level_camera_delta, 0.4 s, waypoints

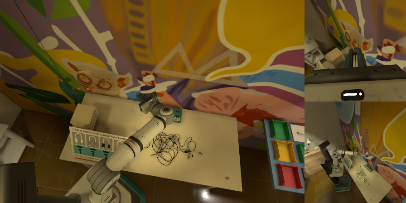R -19 860 511, -59 39 70, 76 0 65, 10. Base. Camera 2194, 5 87 49, 100 -6 0

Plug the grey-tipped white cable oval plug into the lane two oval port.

R354504563499475499490 B500500500
